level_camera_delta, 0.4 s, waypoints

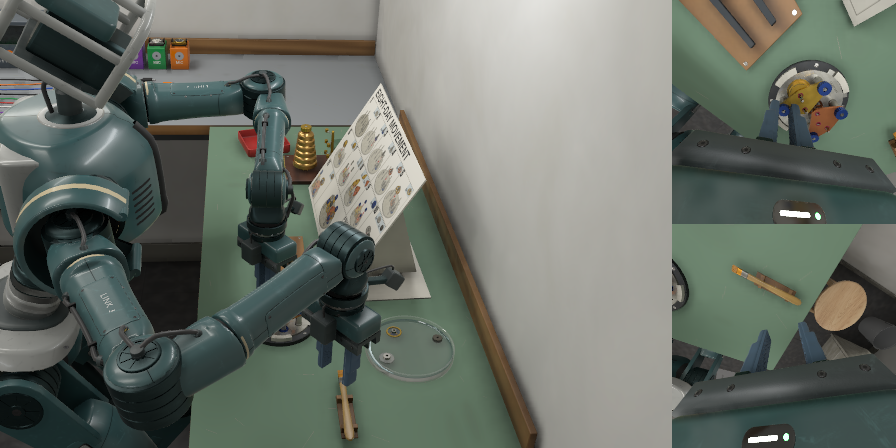R 43 794 833, 0 100 0, 70 0 -71, 40. L -81 880 1123, 0 100 0, 68 0 -73, 15. Base. Camera 935, 3 55 84, 100 -5 0

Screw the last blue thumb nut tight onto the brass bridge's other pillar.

R500499501 L500501498499611499486 B500500500
